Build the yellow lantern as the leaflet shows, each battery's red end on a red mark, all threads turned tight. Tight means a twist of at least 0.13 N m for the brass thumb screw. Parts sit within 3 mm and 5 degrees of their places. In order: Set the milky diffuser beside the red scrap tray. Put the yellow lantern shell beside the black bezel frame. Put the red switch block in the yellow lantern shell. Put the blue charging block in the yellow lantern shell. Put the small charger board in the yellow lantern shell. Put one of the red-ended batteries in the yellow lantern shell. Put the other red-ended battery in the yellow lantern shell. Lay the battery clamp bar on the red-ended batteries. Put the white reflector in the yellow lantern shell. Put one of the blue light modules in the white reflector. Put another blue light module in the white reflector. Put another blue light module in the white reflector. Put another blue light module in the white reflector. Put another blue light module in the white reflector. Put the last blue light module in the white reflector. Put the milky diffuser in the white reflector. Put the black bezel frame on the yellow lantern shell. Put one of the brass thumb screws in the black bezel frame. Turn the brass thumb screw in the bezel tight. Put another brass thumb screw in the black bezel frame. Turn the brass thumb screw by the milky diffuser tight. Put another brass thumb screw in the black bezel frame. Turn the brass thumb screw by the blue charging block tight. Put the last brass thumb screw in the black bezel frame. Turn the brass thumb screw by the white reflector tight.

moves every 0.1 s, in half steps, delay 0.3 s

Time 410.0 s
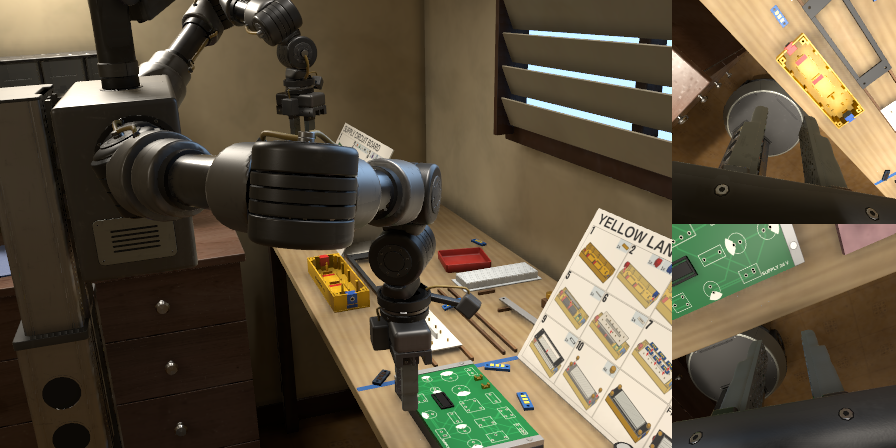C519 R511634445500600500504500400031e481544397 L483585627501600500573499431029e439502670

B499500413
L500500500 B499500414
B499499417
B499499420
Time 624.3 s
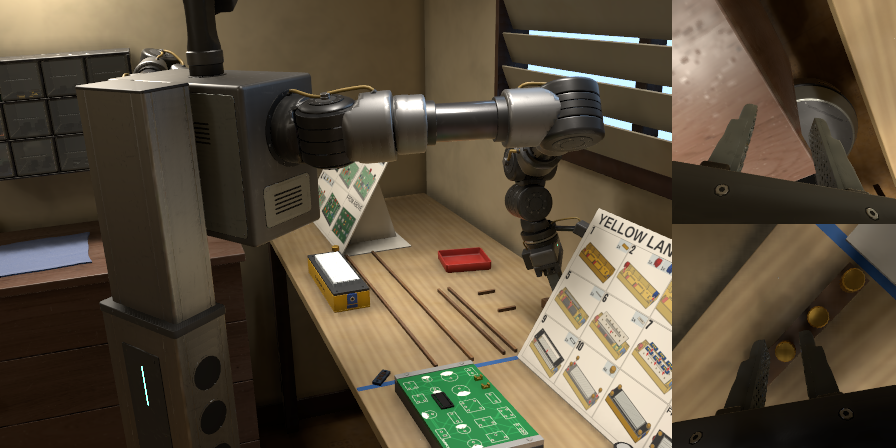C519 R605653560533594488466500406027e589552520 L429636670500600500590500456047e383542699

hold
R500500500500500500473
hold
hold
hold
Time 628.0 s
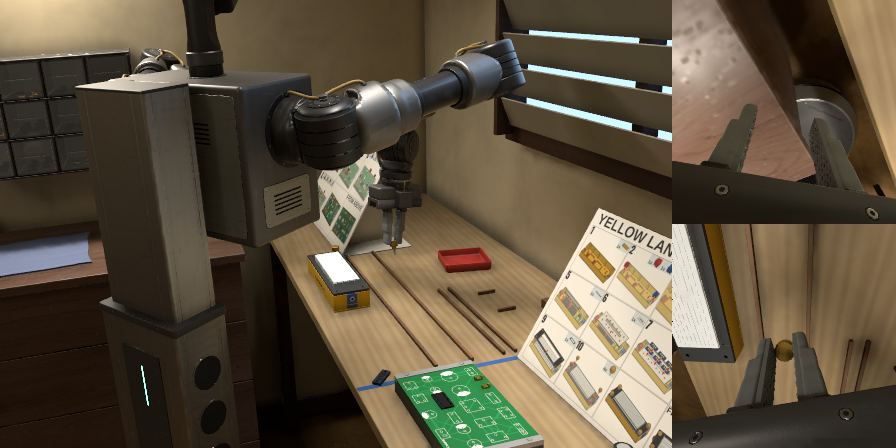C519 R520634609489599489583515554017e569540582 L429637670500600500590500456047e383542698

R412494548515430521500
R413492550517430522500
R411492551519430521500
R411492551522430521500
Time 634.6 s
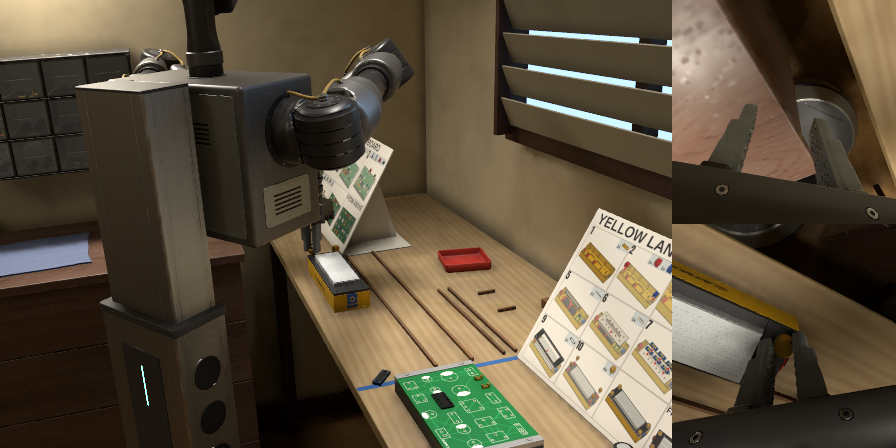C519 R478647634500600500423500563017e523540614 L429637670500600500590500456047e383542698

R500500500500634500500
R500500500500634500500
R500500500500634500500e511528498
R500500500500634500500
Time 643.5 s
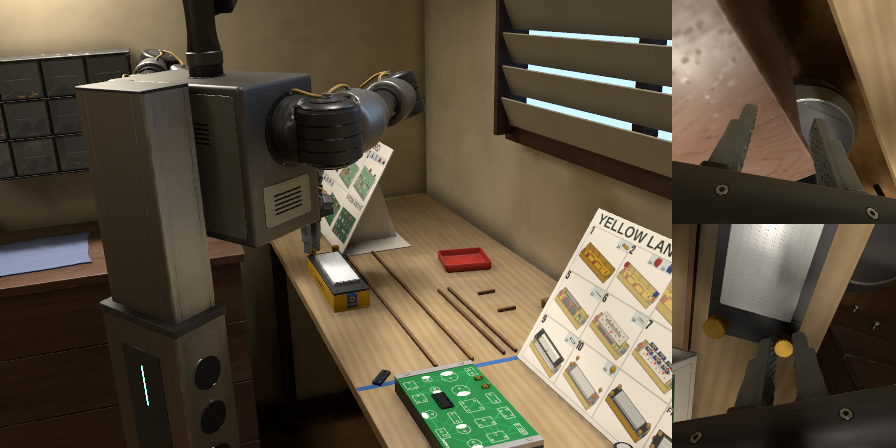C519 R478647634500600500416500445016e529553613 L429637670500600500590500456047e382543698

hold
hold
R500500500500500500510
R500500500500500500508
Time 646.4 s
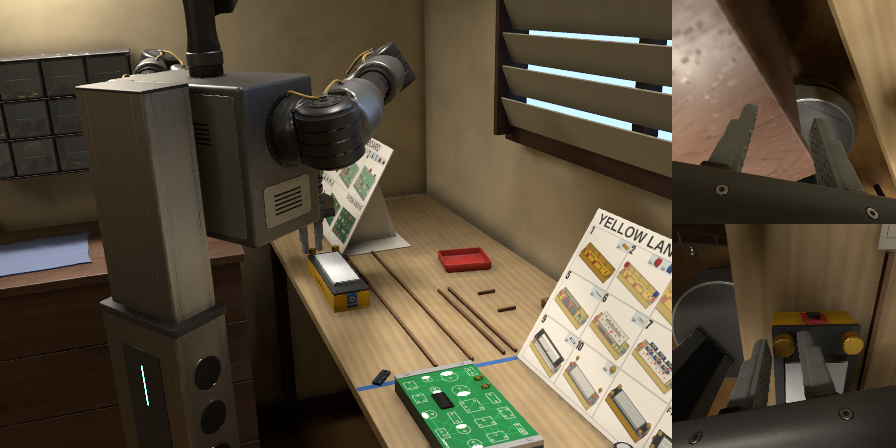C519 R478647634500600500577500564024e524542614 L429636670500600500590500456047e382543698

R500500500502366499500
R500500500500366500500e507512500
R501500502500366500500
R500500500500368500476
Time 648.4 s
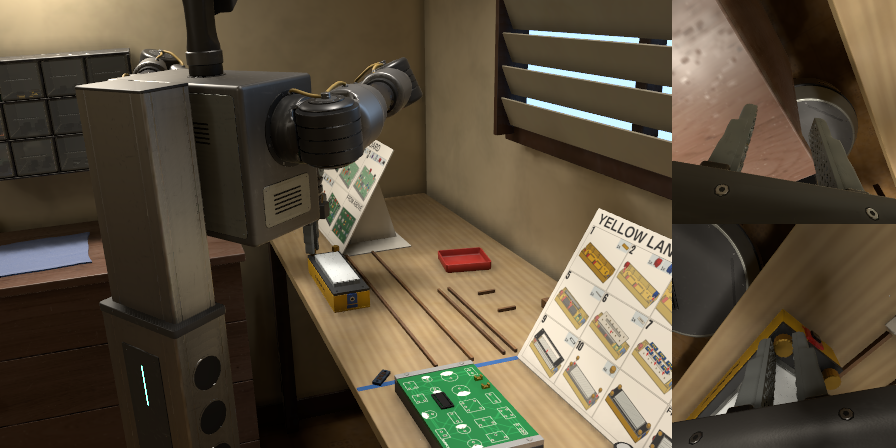C519 R478647634500600500546500589016e528550613 L429637670500600500590500456047e382542699

R502500499500634500500
R502500499500634500500e500496500
R502500499498634501500e503498501
R502500499498634501500
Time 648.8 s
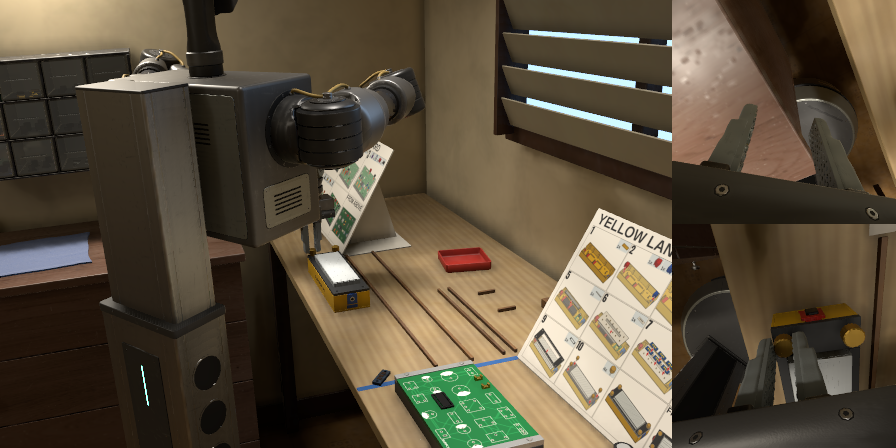C519 R478647634500600500597500523016e529553613 L429637670500600500590500456047e383542698

R500500500498634501500e502500499
R500500500500634500500
R500500500500634500500e498494501
R500500500500634500500e500498500
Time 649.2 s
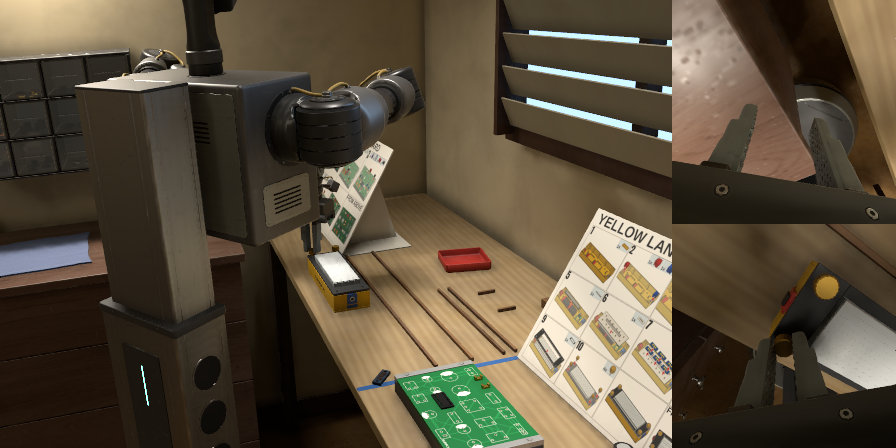C519 R478647634500600500574500433016e529554613 L429637670500600500590500456047e382542699

R500500500500634500500
R500500500500634500500e498496501
R500500500498634501500e500498500 Le498498501
R500500500498632501500e500496500
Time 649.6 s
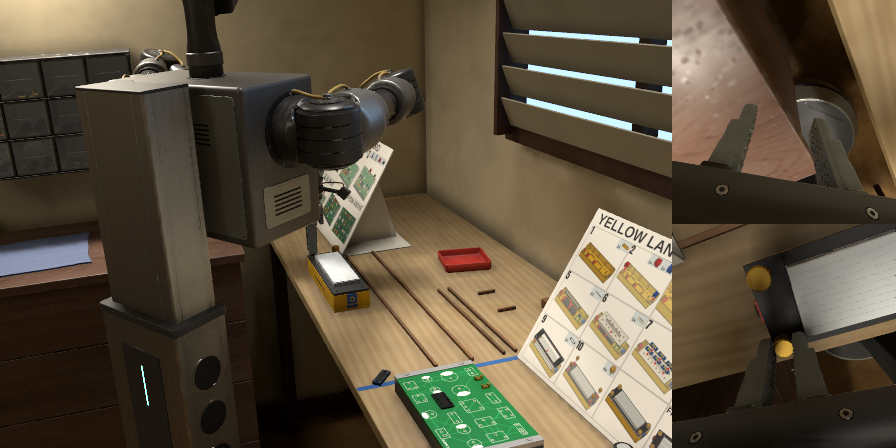C519 R478647634500600500498500400016e529554613 L429637670500600500590500456047e382542698

R500500500500634500500e501502502
R500500500500634500500e502504499
R500498500500604500500
R500498500500558500500
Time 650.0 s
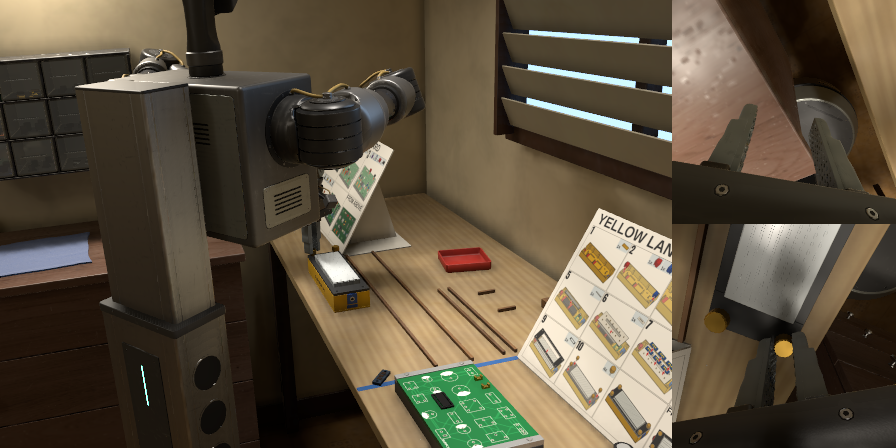C519 R478647633500600500422500437016e529554613 L429636670500600500590500456047e383542699

hold
hold
hold
R500498500500500500500
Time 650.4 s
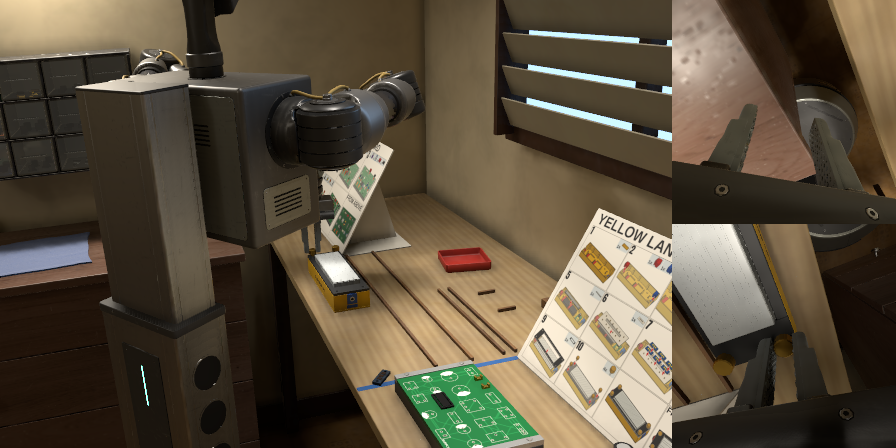C519 R478647633500600500401500488016e529555613 L429637670500600500590500456047e382542698

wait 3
R500496500500500500510
R500496500500500500508
hold
hold
R501500497500490500500
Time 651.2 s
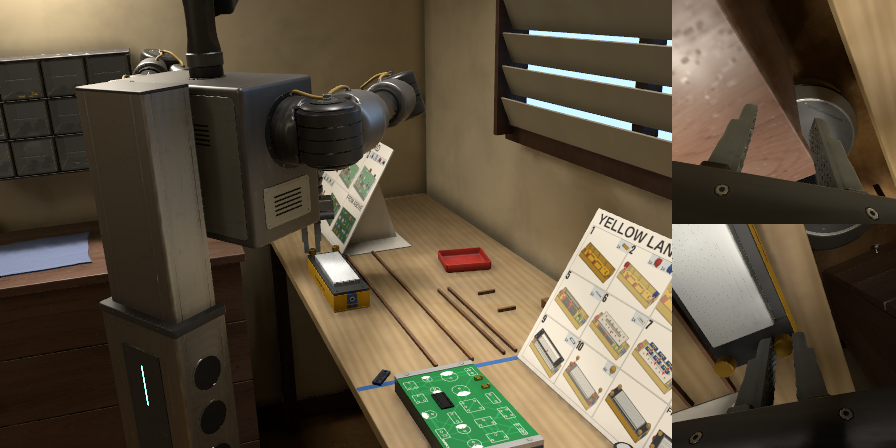C519 R478647634500600500401500490017e529555613 L429637670500600500590500456047e382542698

R502502499500448500500
R500500500500402500500
R500500500500374500500e488470503
R499500498500368500500
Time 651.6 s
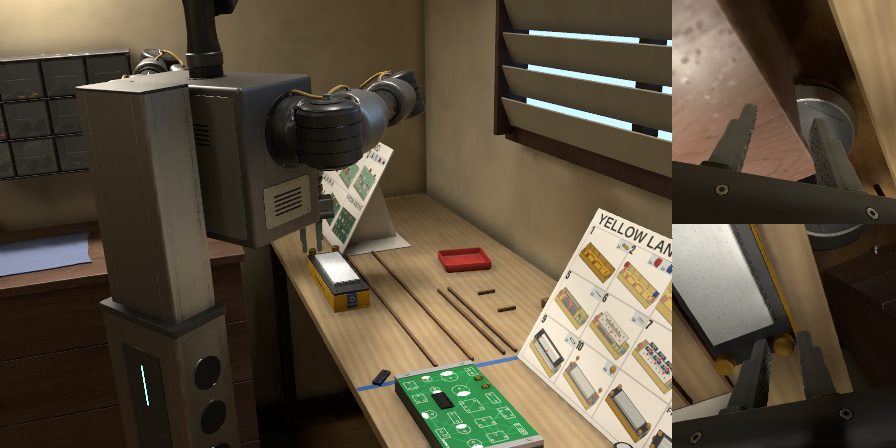C519 R478647633500600500402500479024e529554613 L429637670500600500590500456047e382542698

R500500500500366500500
R499500498500366500500
R500498500500366500500e485468503
R500498500501366502500
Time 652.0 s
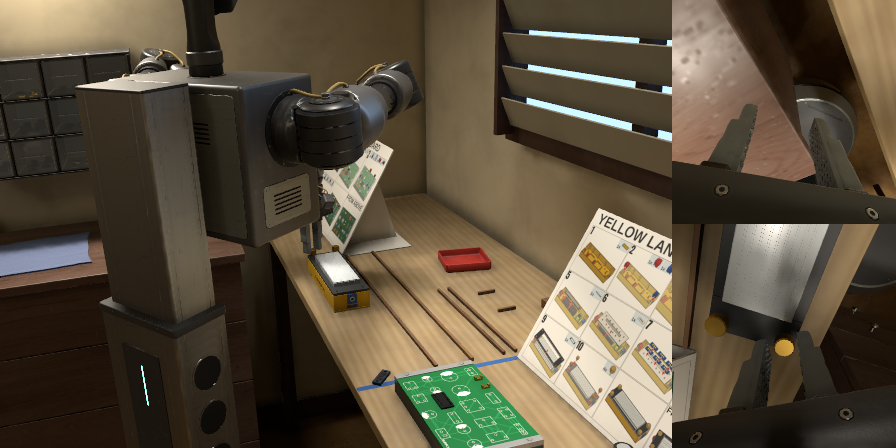C519 R478647633500600500449500414024e527549613 L429637670500600500590500456047e383542699

R500500500500366500500e482464502
R499500498500366500500
R500500500502366499500e491486501
R502498499501368502500
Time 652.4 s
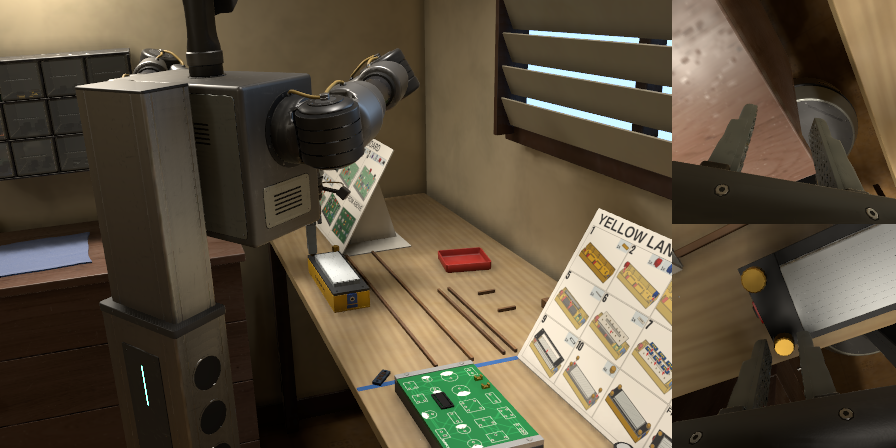C519 R478647634500600500522500402024e526545614 L429637670500600500590500456047e383542698

R502500499500366500500e509510499
R503498501500366500500
R500500500500366500500e504504499
R500498500500366500500
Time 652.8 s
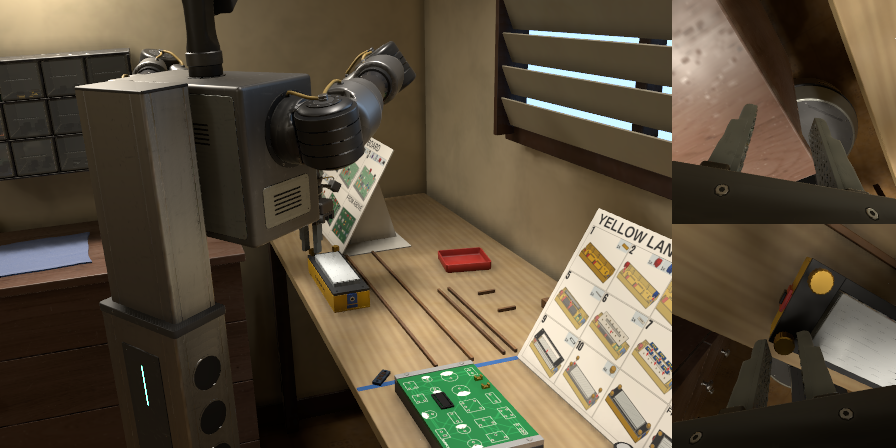C519 R478647633500600500593500462024e524541614 L429637670500600500590500456047e383542698

R497500499500368500500e504502499
R500500500503366501500e500502500
R500502500501368502500e504504499
R502500499500364500500e500500500
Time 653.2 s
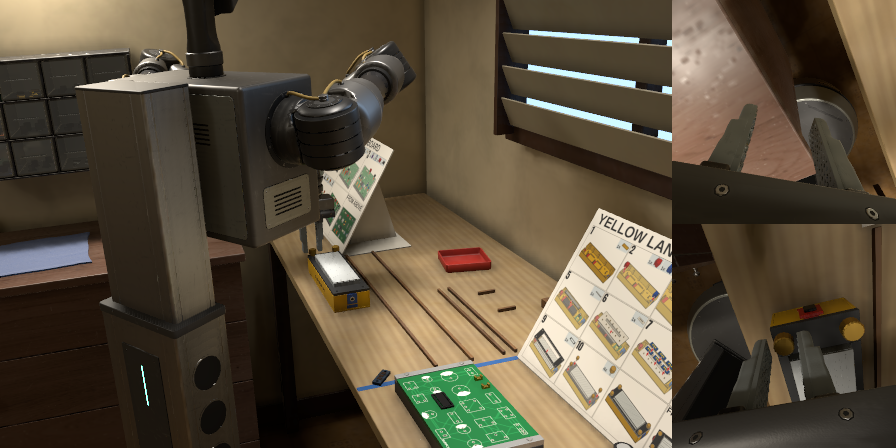C519 R478646634500600500589500546024e523541614 L429637670500600500590500456047e382542698

R500498500500366500500e500500500
R500498500500366500500e504504499
R500498500500366500500
R500500500500368500500e504502499
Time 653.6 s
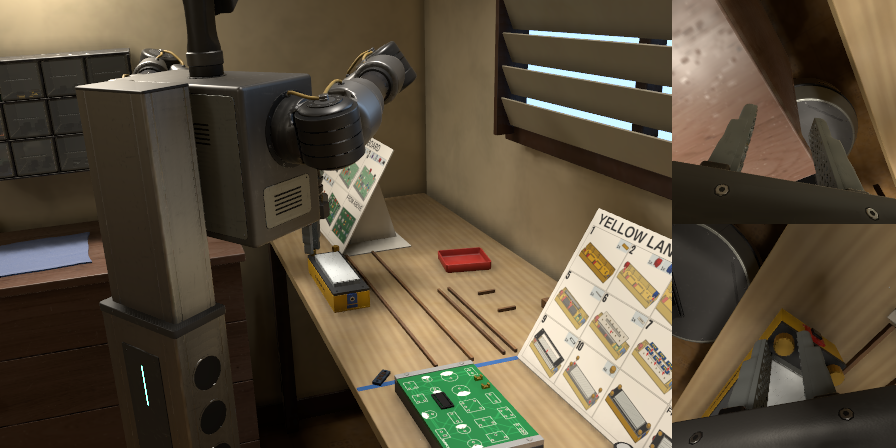C519 R478647633500600500533500594024e524541614 L429637670500600500590500456047e383542698

R500500500500366500500
R499502498500378500476
R500500500500418500500
R499500498500464500500
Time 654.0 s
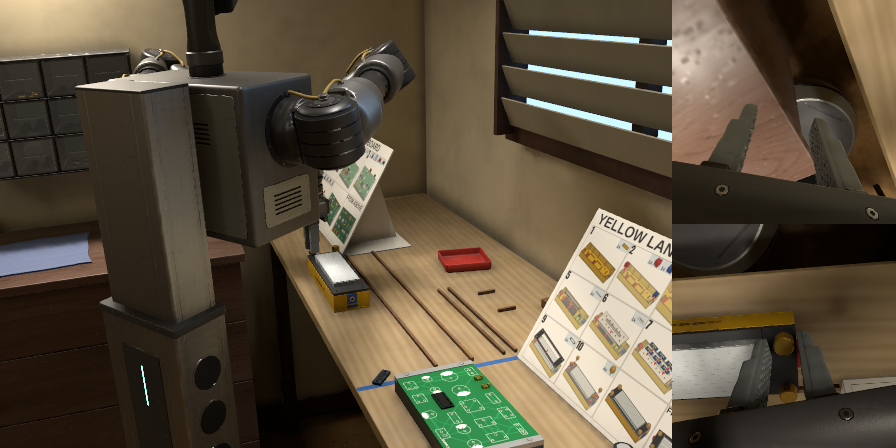C519 R478647634500600500441500581024e524541614 L429637670500600500590500456047e383542698

hold
hold
hold
R500498500500512500500
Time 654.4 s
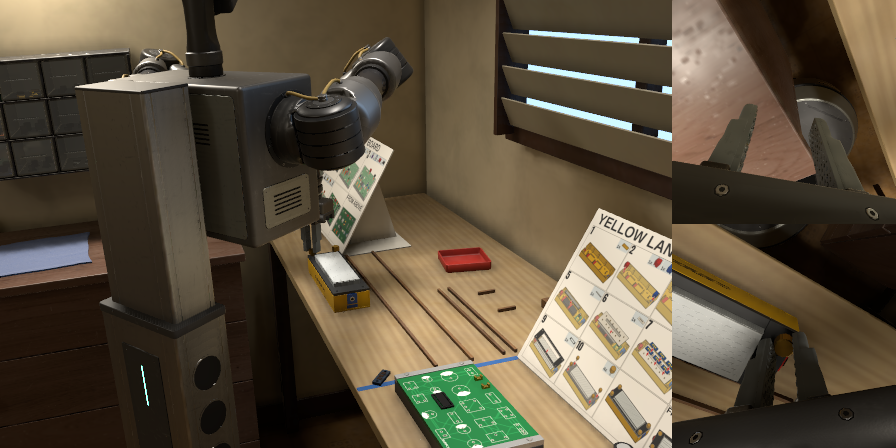C519 R478647633500600500416500554016e522539614 L429637670500600500590500456047e383542698

R500498500500552500500
R500498500500596500500
R500498500500626500500
R500498500500632500500
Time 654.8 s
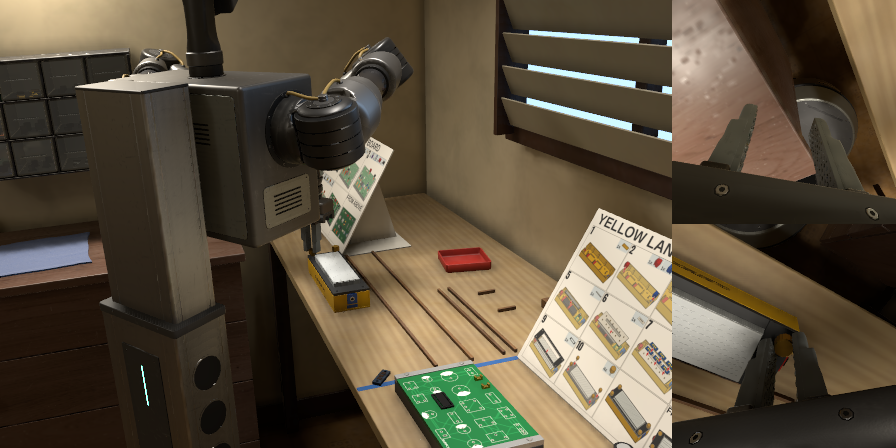C519 R478647633500600500419500558016e522539614 L429637670500600500590500456047e383542698

R500498500500634500500
R500498500500634500500
R499498498500634500500
R502498499500634500500
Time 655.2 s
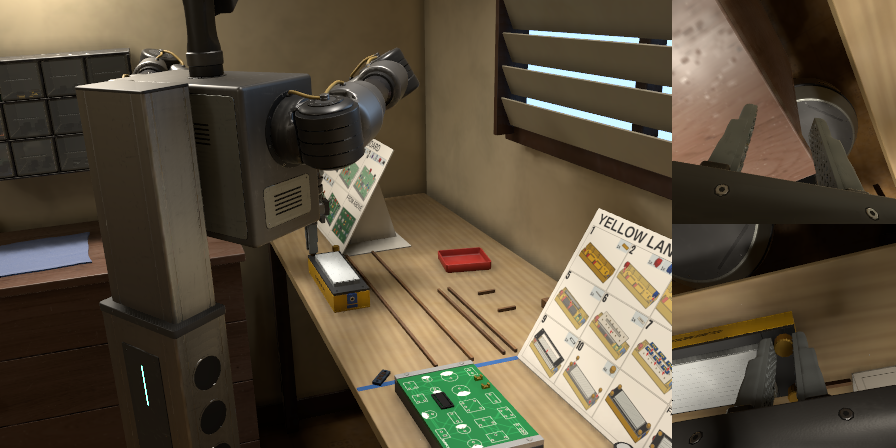C519 R478647634500600500483500599016e525544614 L429637670500600500590500456047e382542698

R502498499500634500500
R502498499500634500500e511524498
R501500497500634500500e500502500 Le500502500
R501500497500632500500
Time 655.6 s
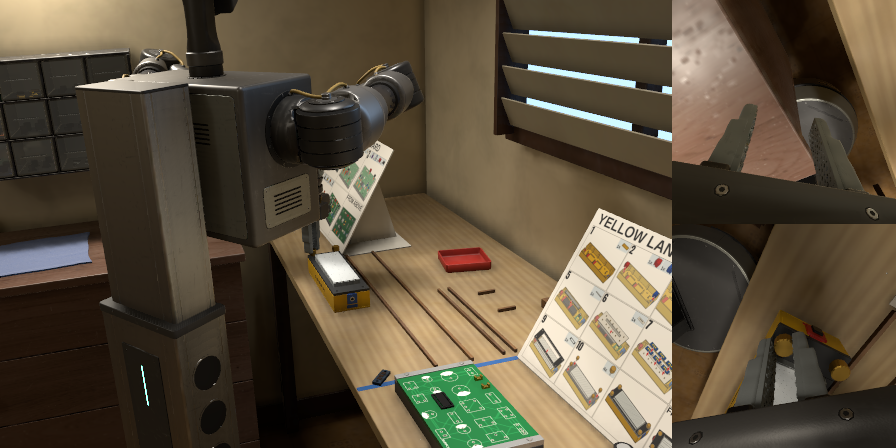C519 R478647634500600500564500577016e528551613 L429637670500600500590500456047e382542698

R501498497498634501500e498494501 Le500498500
R499498498498634501500e500500500
R499498498498632501500
R499498498498632501500e498496501 Le500502500
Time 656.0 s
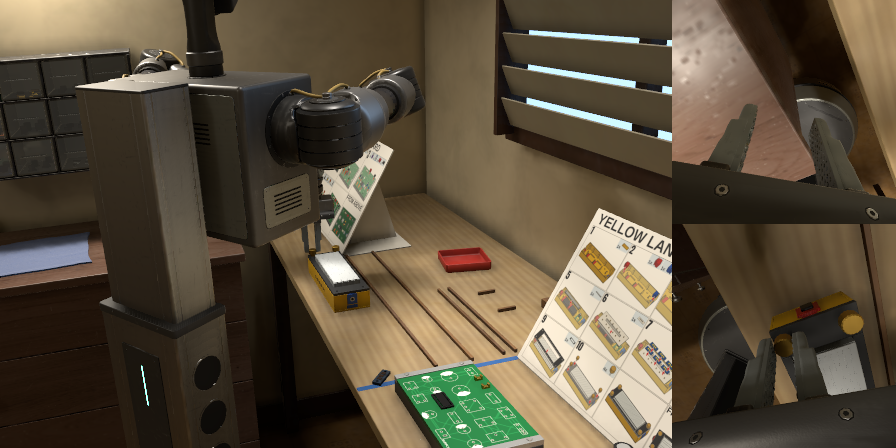C519 R478647634500600501600500491016e529553613 L429637670500600500590500456047e382542698

R500498500498634501500
R500498500500636500500e498494501
R500500500500634500500e500498500
R500498500500632500500
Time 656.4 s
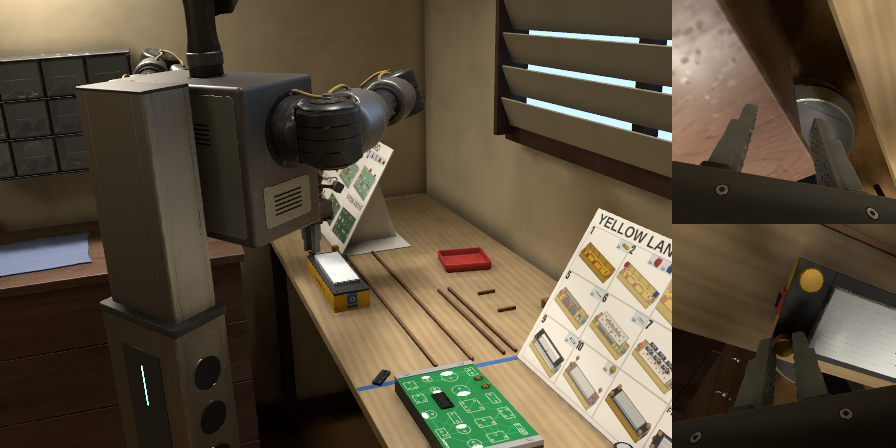C519 R478647634500600500558500419016e529553613 L429637670500600500590500456047e383542698

R500498500500632500500e500494500
R500498500500632500500e500498500
R500498500500634500500e500498500
R500498500500634500500e500496500
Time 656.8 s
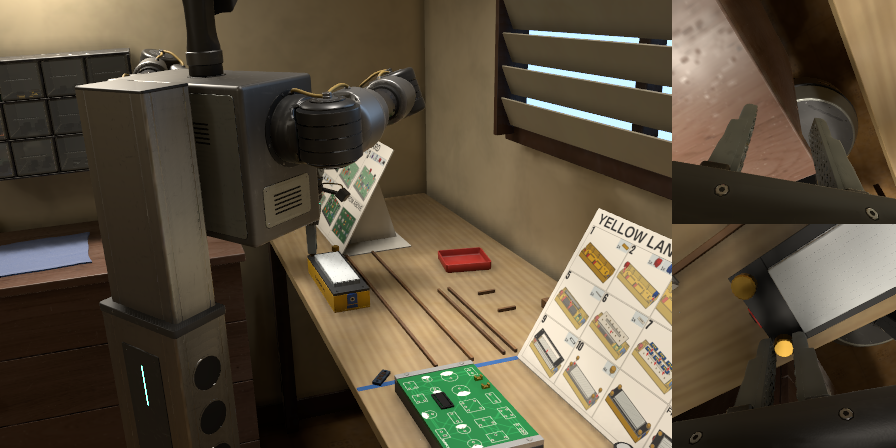C519 R478647633500600500476500403016e529554613 L429637670500600500590500456047e382542698

R500498500500634500500
R500498500500624500500e503510501
R498498501500582500500
hold
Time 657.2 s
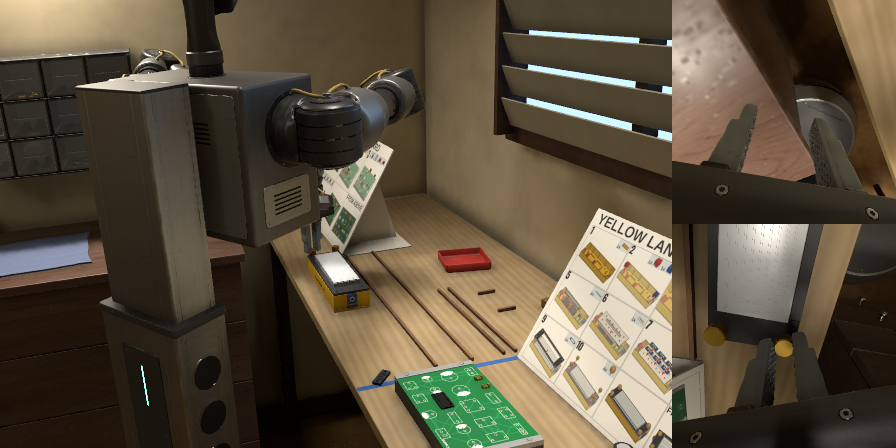C519 R478647633500600500416500446016e529554613 L429637670500600500590500456047e382542699

hold
hold
R500498500501500502510
R500498500501500502508
